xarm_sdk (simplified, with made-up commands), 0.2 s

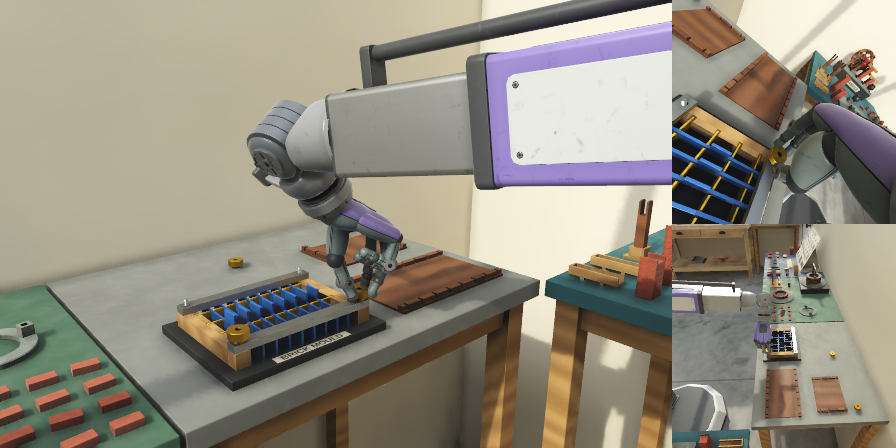R 653 63 55, 0 1 -100, 7 -100 -1, 14, tips 10 32 121, 24 62 122, 5 60 122, -8 29 64, -18 31 57. Base. Camera 68 440 337, 83 -49 -27, -51 -86 -1
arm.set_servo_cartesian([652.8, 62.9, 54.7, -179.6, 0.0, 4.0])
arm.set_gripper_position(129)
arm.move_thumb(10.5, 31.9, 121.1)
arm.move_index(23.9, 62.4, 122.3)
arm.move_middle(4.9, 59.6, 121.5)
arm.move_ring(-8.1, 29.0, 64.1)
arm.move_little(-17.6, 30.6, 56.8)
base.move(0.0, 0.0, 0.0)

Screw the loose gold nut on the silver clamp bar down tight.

arm.set_servo_cartesian([657.0, 63.2, 56.2, -180.2, 0.4, -21.5])
arm.set_gripper_position(1)
arm.move_thumb(24.5, 57.9, 109.1)
arm.move_index(21.4, 48.9, 118.1)
arm.move_middle(6.0, 51.1, 117.7)
arm.move_ring(-8.5, 29.3, 62.8)
arm.move_little(-16.9, 30.7, 57.6)
base.move(0.1, 0.0, 0.0)
